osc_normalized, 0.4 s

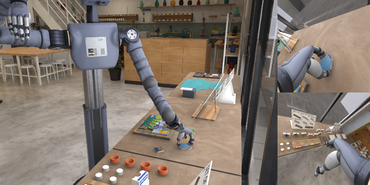R 479 -340 638, 0 0 -100, 100 0 0, 96, tips 15 -12 123, 21 106 124, 4 106 125, -13 107 122, -28 104 102. L 510 393 15, 0 0 -100, 6 -100 0, 49, tips 15 -13 124, 24 -78 125, 7 -76 125, -10 -40 61, -21 -40 55. Camera 1532 -256 696, -90 33 -29, 35 94 -1

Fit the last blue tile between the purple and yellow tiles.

[0.000, 0.000, 0.000, 0.000, 0.000, 0.000, -1.00, 0.000, 0.000, 0.000, 0.000, 0.000, 0.000, 0.000, 0.000, 0.000, 0.000, 0.000, 0.000, 0.000, 0.000, 0.000, -0.036, 0.006, 0.099, 0.000, 0.000, -0.120, 0.29, 0.000, 0.000, 0.000, 0.000, 0.000, 0.000, 0.000, 0.000, 0.000, 0.001, -0.006, -0.011, -0.004, -0.005, -0.010]
